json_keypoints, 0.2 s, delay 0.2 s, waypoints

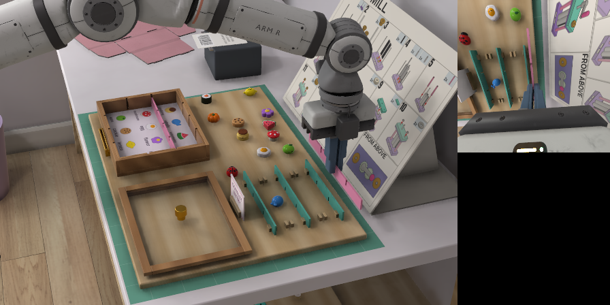R 781 -154 75, 0 0 -100, 100 -3 0, 2. Base. Camera 281 -1076 795, 26 79 -56, 95 -32 -1
{"arm": {"points": [781.4, -154.5, 195.1, 769.7, -153.8, 75.1, 792.1, -154.4, 75.1]}, "base": [0.0, 0.0, 0.000]}

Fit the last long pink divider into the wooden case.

{"arm": {"points": [718.0, -90.3, 205.1, 708.1, -90.1, 85.1, 728.2, -90.6, 85.1]}, "base": [-0.5, 0.0, 0.000]}
